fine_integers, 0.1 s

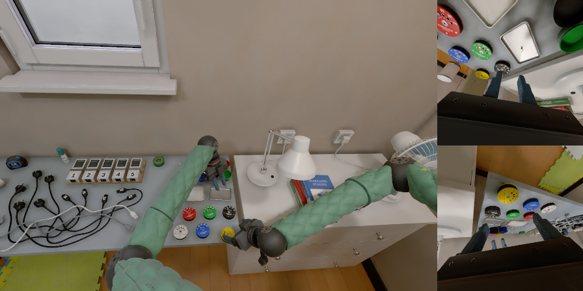R 505 230 911, 52 38 -76, -59 81 0, 93. L 712 271 911, -36 -29 -89, 64 -77 0, 33. Camera 166 377 1719, 70 -10 -70, -8 -99 7
50546,22980,91095,-7641,23394,2749,9281,71173,27138,91131,27348,9890,-6694,3300

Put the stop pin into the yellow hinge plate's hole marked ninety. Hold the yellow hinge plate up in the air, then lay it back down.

51196,23671,87772,-7645,23409,2772,8981,72669,26188,88081,27323,9971,-6546,3300
